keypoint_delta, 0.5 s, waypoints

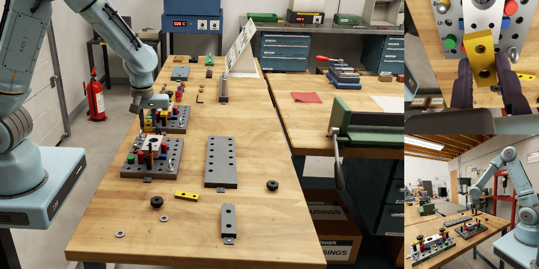R -170 464 989, 0 100 0, 99 0 14, 24. Base. Camera 600, 1 45 89, 100 -2 0

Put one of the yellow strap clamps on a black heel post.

R514517600524499507478499494 B500500500
